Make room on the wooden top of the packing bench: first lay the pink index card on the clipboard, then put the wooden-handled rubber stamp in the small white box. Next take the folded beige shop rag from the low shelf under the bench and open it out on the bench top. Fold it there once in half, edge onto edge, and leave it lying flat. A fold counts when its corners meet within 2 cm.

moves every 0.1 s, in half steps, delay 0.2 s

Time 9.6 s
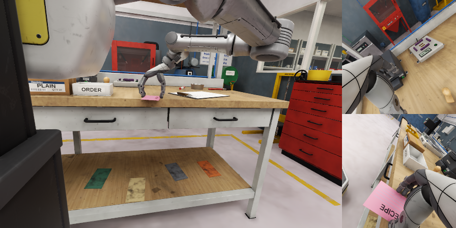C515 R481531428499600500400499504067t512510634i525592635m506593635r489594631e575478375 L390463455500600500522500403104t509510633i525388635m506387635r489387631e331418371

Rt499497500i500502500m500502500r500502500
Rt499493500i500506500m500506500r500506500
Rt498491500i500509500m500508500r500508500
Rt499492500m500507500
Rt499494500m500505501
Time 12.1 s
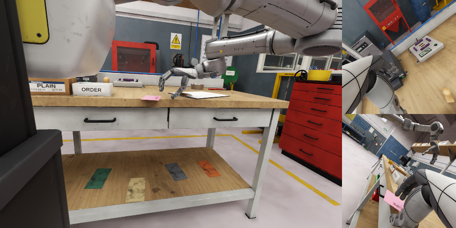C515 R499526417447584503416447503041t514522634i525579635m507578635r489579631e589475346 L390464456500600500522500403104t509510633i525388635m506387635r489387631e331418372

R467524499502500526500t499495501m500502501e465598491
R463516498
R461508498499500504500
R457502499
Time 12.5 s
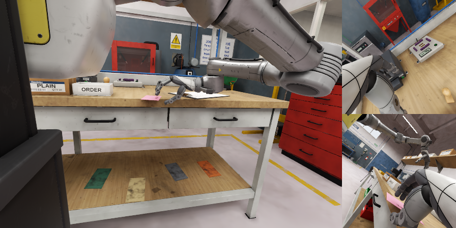C515 R492532417429571503429429502038t514524634i525578635m507578635r489579631e583499342 L391464456500600500522500403104t509510633i525388635m506387635r489387631e331418372

R461500500
R475498499
hold
hold
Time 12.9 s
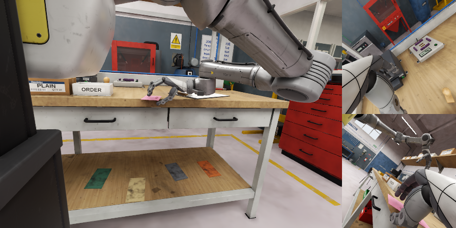C515 R484533417429570502430429503038t514524634i525578635m507578635r489579631e581503345 L390464456500600500522500403104t509510633i525388635m506387635r489387631e331418372

hold
Rt500503500i500497500m500496500r500496500
Rt501505500i500495500m500495500r500495500
Ri500495500m500495500r500495500
Rt501504500i500495500m500495500r500495500
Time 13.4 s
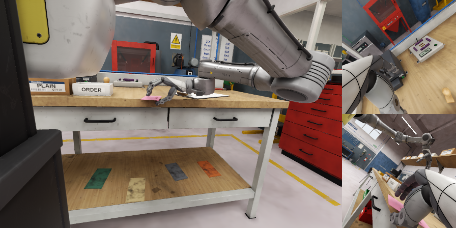C515 R484533417429571502430429503037t514524634i525577635m507577635r489578631e580503345 L391464456500600500522500403104t509510633i525388635m506387635r489387631e331418372

Ri500495500m500495500r500495500
Rt500503500i500495500m500495500r500495500
Rt500503500i500495500m500495500r500495500
Rt501503500i500495500m500495500r500495500
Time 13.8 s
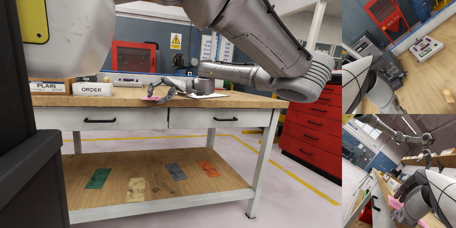C515 R484533417429570502430429503024t515530634i525570635m507570635r489571631e580503345 L390464456500600500522500403104t509510633i525388635m506387635r489387631e331418372

Rt501503500i500495500m500495500r500495500
Rt501504500i500495500m500495500r500495500
Ri500495500m500494500r500495500
Rt500499500i500494500m500499499r500495500
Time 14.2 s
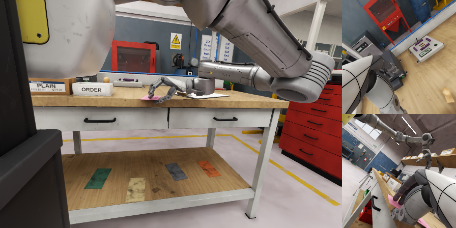C515 R484533417429571502430429503015t516533634i525564636m507564636r489565631e580503345 L390464456500600500522500403104t509510633i525388635m506387635r489387631e331418372

Ri500494500r500495500
Rt500504499i500498499m499496498r500495500
Rt501511498i499498498m499495499r500498499
Rt502513497i499497498r500498499
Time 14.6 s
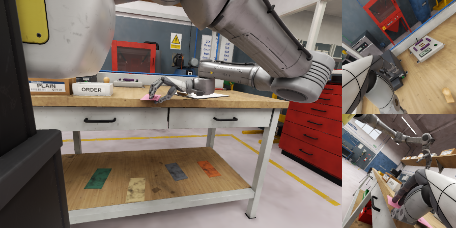C515 R484533417429570503430429503013t515532634i525559636m507562635r489559632e580503345 L390464456500600500522500403104t509510633i525388635m506387635r489387631e331418372

Rt501511497r500498499
Rt501508498i499495498
Rt500507498
hold
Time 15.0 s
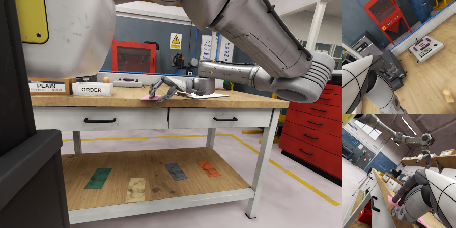C515 R484532417429570503430429502009t516536634i525560636m506562636r489558632e580503345 L390463455500600500522500403104t509510633i525388635m506387635r489387631e331418372

hold
Rt500507498m500495498
Rt500507498
Rt500507498
Rt500507498
Rt500507498i500496499
Rt500507498
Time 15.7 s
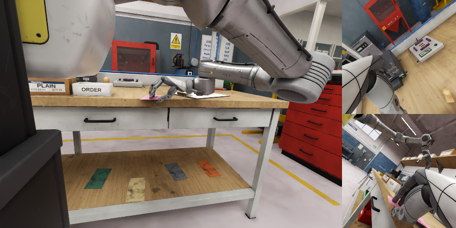C515 R484532417429570503430428502009t516535634i525559635m506562636r489557632e580503345 L390464456500600500522500403104t509510633i525388635m506387635r489387631e331418372

Rt500507499m500494498
Rt500507498
R497486497t500508498
R497456497500504498500t500508498i499497499
R500432500500506498500t499506499i499496499m500495498r500498499e521454504
R504426501500506498500t499504500e516466499
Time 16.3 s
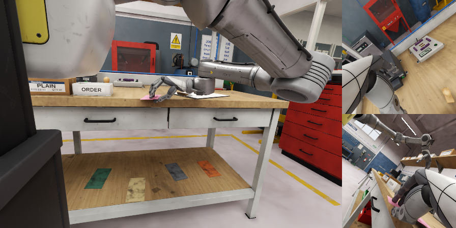C515 R484531417429570503430429503007t516536634i525558635m506560635r489557632e581503345 L390464456500600500522500403104t509510633i525388635m506387635r489387631e331418372

R519434514500510500500t498503499i499496498m500498499e509484492
R545450537500518500500t498504499m500498499
R566466557500524498500t498504499i500496499m500497499
R574480566500524498500t498504499i500497500
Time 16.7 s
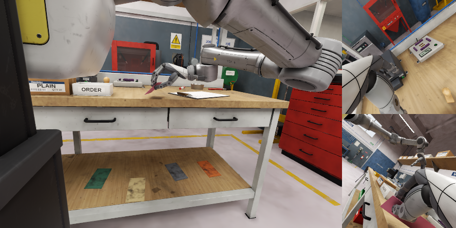C515 R486517419430571507430429507000t517540633i524556635m507556634r489556631e584496343 L390463455500600500522500403104t509510633i525388635m506387635r489387631e331418372

R576490568500524498500t498504499e503490503
R578492569500526498500t498505499i499497499e503488505
R578492569500526498500t498505499e502488510
R576492569502526498500t498506499i499496499e499490516
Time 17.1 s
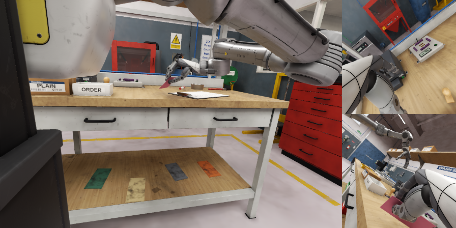C515 R501512434433572518431430520000t517540634i525555635m507555634r489555631e586492342 L391464456500600500522500403104t509510633i525388635m506387635r489387631e331418372

R576492569502526498500t498506498e498490519
R579492571499526496500t498506498m500497499e497490523
R577492571499526496500t497506498e495490526
R576492569502526498500t497506498e494490530
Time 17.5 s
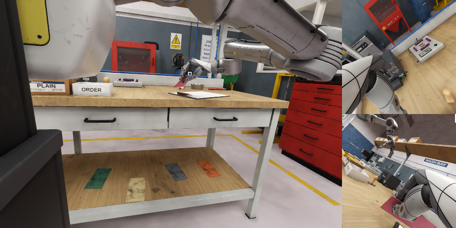C515 R519511450438572530435431532000t517540634i524555636m507555634r489555631e586490345 L390463456500600500522500403104t509510633i525388635m506387635r489387631e331418371

R576490569502526498500t497506498m499497499
R576490569499526496500t497506498
R558492553499520496500t497507498
R528496525t497507498
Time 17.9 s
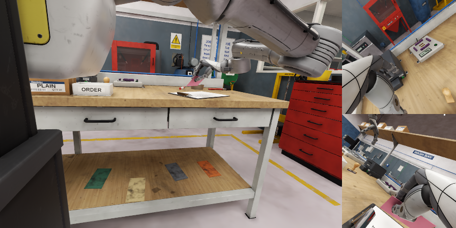C515 R536509466445573540442432544000t517540634i524555635m507555634r489555631e585487350 L390464456500600500522500403104t509510633i525388635m506387635r489387631e331418371

R505498505t497507498
Rt497507498
Rt497507498
Rt497507498
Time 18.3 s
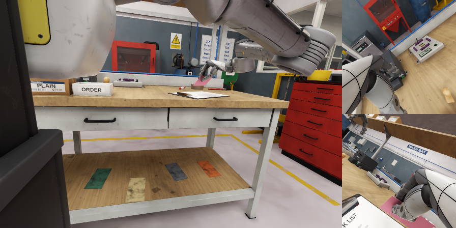C515 R544509474450574544445433550000t517540634i524555635m506555635r489555631e584487354 L390464456500600500522500403104t509510633i525388635m506387635r489387631e331418371

Rt497507498m500497499
R495498497t497507498
Rt497507498
Rt497507498
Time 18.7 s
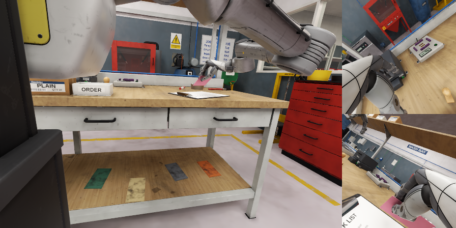C515 R544509474450574545445433550000t517540634i524555635m506555635r489555631e584487354 L390464456500600500522500403104t509510633i525388635m506387635r489387631e331418371

R499496496t497507498
Rt497507498
R499504496t497507498
R499538496t497507498
R499570496t497507498e483542506
R501566496t497507497e485538505
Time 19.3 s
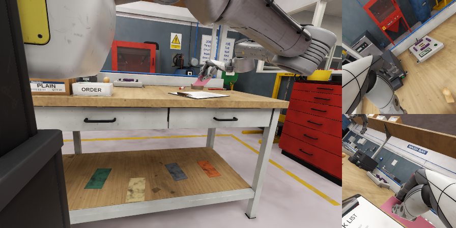C515 R544509473450574545445433550000t517540634i524555635m506555635r489555631e584487354 L390464456500600500522500403104t509510633i525388635m506387635r489387631e331418371

R505546493t497507497e488528503
R506532489t497507498
R508524488t497507498
R503514493t497508498i500497499
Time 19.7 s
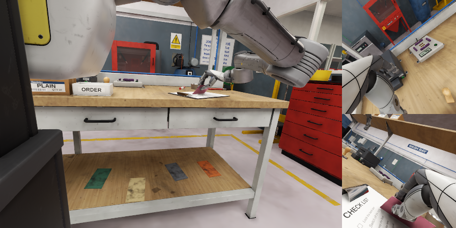C515 R544523473450574545445433549000t517540634i524555635m506555635r489555631e581495354 L391464456500600500522500403104t509510633i525388635m506387635r489387631e331418371

R500504498t497509497
Rt497509497
Rt497509497
Rt498507498i500498499m500498499
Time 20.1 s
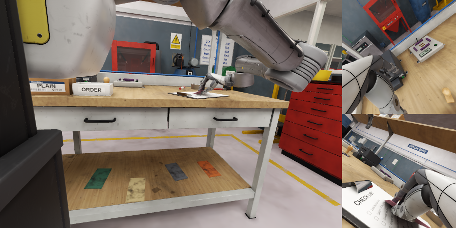C515 R546526472450574545445433549000t516538635i525555636m506555635r489555631e581497353 L390463455500600500522500403104t509510633i525388635m506387635r489387631e331418371

Rt499502500i500499500m500499500
Rt500499500i500501500m500501500
Rr500501500
Ri500501500m500501500r500502500
Rt500500499i500502500m500502500
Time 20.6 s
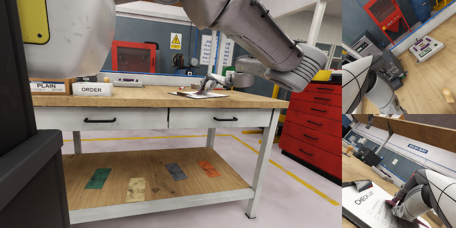C515 R546526472450574545445433549002t516537635i525556636m506555635r489555631e581497353 L390464456500600500522500403104t509510633i525388635m506387635r489387631e331418371

Rt500497500i500504500m500504500r500504500
Rt499494500i500510500m500509500r500509500
Rt499492500i500512500m500512501r500510500
Rt499496500r500509501
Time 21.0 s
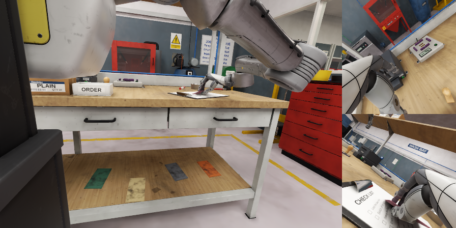C515 R546527472450574545445433550006t516536634i525558636m506558635r489558631e581497353 L390464456500600500522500403104t509510633i525388635m506387635r489387631e331418371

Rt500499500i500504500
Rm500501500
hold
hold
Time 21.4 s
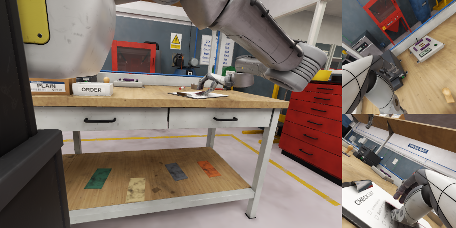C515 R546526472450574545445433550023t515530634i525570636m507570636r489570632e581497353 L390464456500600500522500403104t509510633i525388635m506387635r489387631e331418371

R513496485
R527496472
R532494467
R532488469t500501500
R532470467495498495500e519466484
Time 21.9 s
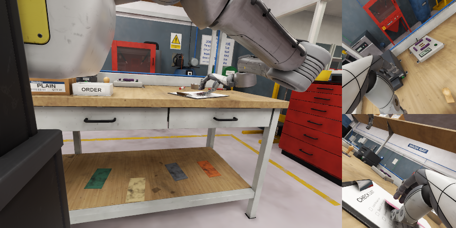C515 R549526469450574545445433550023t515530634i525570636m507569636r489570632e582497350 L390464456500600500522500403104t509510633i525388635m506387635r489387631e331418371

R532450467492496490500e526438488
R532430467489492486500t500501500e525424493
R528428469487492486500e520422500
R517452482492496491500
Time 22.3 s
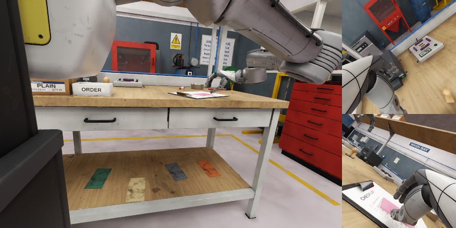C515 R556521463453577542442437551022t515531634i525570636m507569636r489570632e586489345 L391464456500600500522500403104t509510633i525388635m506387635r489387631e331418371

R505480493497498497500
hold
hold
R484498456492506491500t500499500i500501500m500501500r500502500 L517526502500504500500t500498501i500502501m500502500r500502500
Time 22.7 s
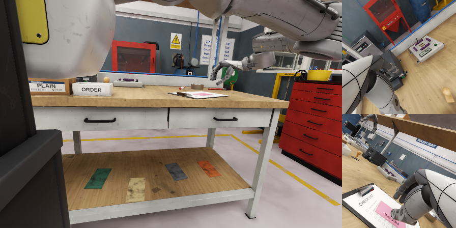C515 R560511458457583536436444552022t515532634i525570636m507569636r489570632e589478344 L390464455500600500522500403104t509510633i525388635m506387635r489387631e331418371

R470496416482514481500t499495500i500505500m500505500r500505500e527418416 L535552509500508500500t501495501i500505501m500505500r500505500
R462494398479516478500t499492500i500508500m500508500r500508500e521418409 L543564509502508500500t501492500i500508500m500508500r500508500
R460496400479514478500t498490500i500510500m500510500r500510500e513442417 L541564512502508500500t501491500i500508499m500510500r500510500
R459506403477514478500t498490500i500510500m500511500r500510500e507452429 L544566513500510498500t502491500m500510500r500510500
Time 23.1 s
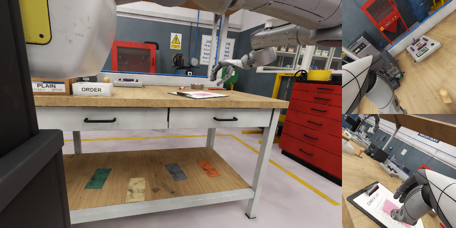C515 R558511450464588532435452559025t515530634i525571636m507571636r489572632e592469335 L395469457500600499519499402100t509507634i525392636m506390635r489389631e333421374

R454518410477514478500t499492500i500508500m500508500r500508500e502464442 L544566515500510498500t502490500i500506499m500511500r500510500
R448530419477514480500e501490457 L544562515502510500500t502490500i500507500m500511500r500510500
R445546426478514482500e500522471 L543566511502508500500t502490500i500510500m500506500r500505500e520524516
R443556436480514484500e500516490 L543562511502508500500t501496500i500506500m500505500r500505500e532536526
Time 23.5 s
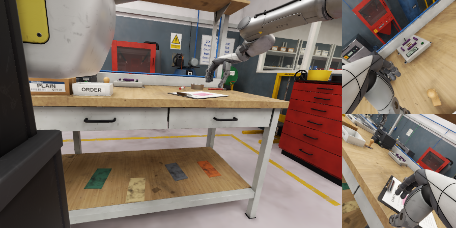C515 R550513429483596520436474572050t513518635i525584636m507584636r489584632e594458318 L404483460500600499513499401077t511495634i525401635m506403635r489402631e339428380

R445556446483512487500 L541558512500508500500t501497500i500505500m500504500r500505500
R464536467490508492500 L522538508500506500500t500497500m500501500r500504500
L506510501t501485498i500509499m500504499
R497498495 Lt499500500i500501500m500501500
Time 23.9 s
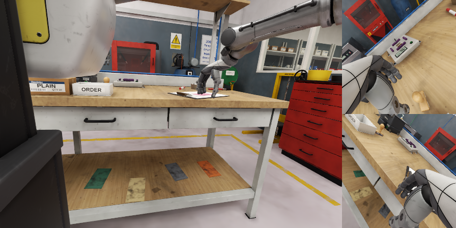C515 R539525415496600506442493581053t513516634i525586636m507586636r489586632e594461314 L414498463500600499506499400059t512487634i525410635m506411635r489411631e345436386

Li500499500
Lt499507501
hold
R500498500 L496496499
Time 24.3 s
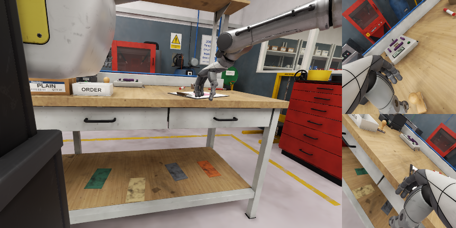C515 R537526413497600505443494582053t513516634i525586636m507586636r489586632e594461314 L415499464500600500505500400053t513483634i525414635m506413635r489412631e346437386

R502500500498500500500
L497496497
hold
hold
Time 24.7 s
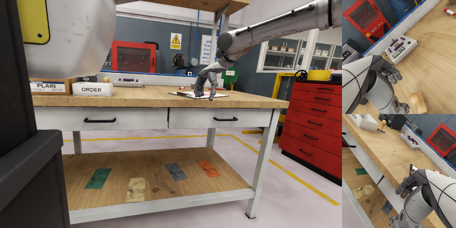C515 R538526414497600504443495582053t513516634i525586636m507586636r489586632e594461314 L414499464500600500505500400056t513485634i525413635m506413635r489412631e346437386

L499538496t501496500i500503500m500503500r500503500
L501578496t501495500i500505500m500505500r500505500
L500580498t500499500i500500501m501500500r500505500
L498560498t501489499i500505500m500503500
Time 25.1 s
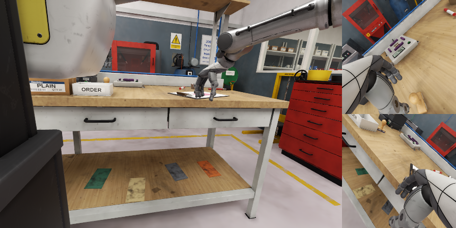C515 R538527414497600504443495582053t513516634i525586636m507586636r489586632e594461315 L414502464500600500505500400055t513485634i525414635m506414635r489413631e346438386

L499552496t500499500i500501500m500502500
L499546496t500495499i500504499
L500526498t499503500i501500500
L497508497i500500501
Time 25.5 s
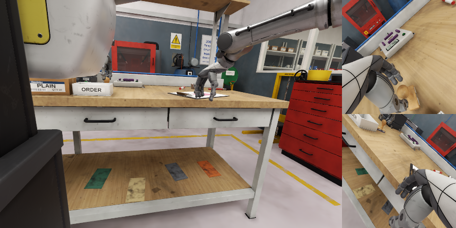C515 R538527414497600504443495582053t513516634i525586636m507586636r489586632e594461315 L415517464500600499505499400042t514477634i525418635m507418635r489418631e347446388

Li500499500
hold
L500498498
hold
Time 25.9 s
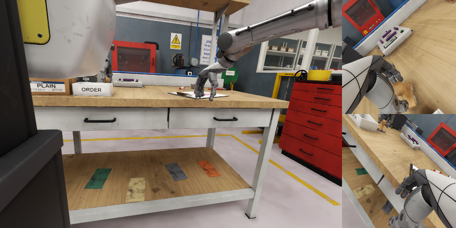C515 R538527414497600504443495582053t513516634i525586636m507586636r489586632e594461314 L414521464500600500505500400045t514479634i525419635m507418635r489418631e347448388

Lt500497500i500503500m500503500r500504500
Lt501496500i500504500m500505500r500505500
Lt501496500i500504500m500505500r500505500
Lt501496500i500504500m500505500r500505500
Li500504500m500505500r500505500
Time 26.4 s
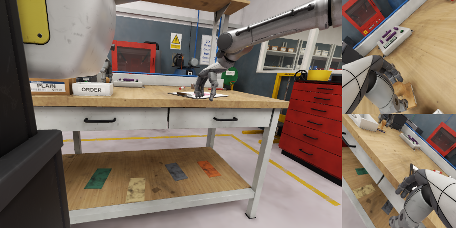C515 R538527414497600504443495582053t513516634i525586636m507586636r489586632e594461315 L415521464500600500505500400039t514477634i525422635m507422635r489422631e347448388

Lt500497500i500504500m500505500r500505500
Lt500497500i500504500m500505500r500505500
Lt501497500i500504500m500505500r500505500
Lt501496500i500504500m500505500r500505500
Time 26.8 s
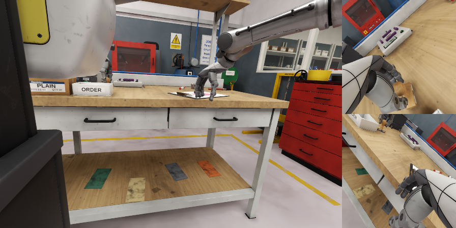C515 R538527414497600504443495582053t513516634i525586636m507586636r489586632e594461315 L415521464500600500505500400029t515473634i525426635m507428635r489428631e347448388

Li500504500m500505500r500505500
Lt501496500i500504500m500505500r500505500
Lt500501500i500504500m500501500r500505500
Li500504500r500505500
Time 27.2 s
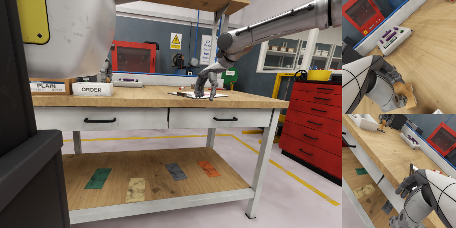C515 R538527414497600504443495582053t513516634i525586636m507586636r489586632e594461315 L415521464500600500505500400020t515470634i525432635m507434636r489435631e347448388

Lt500495499i500501500m500502499r500502500
Lt501487498i499502499m500504499
Lt501488498
Lt501489497i499505498m500505498
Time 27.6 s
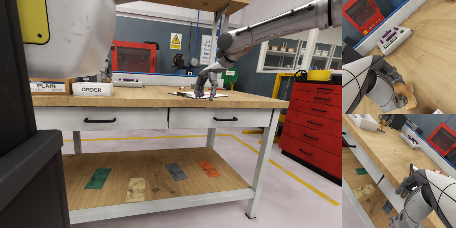C515 R538527414497600504443495582053t513516634i525586636m507586636r489586632e594461315 L415521464500600500505500400019t515469634i525434635m507435636r489440631e347448388

Lt501490497i499507498
Lt501489497i499508498m500507498r500501500
Lt501488497
Lt501488497
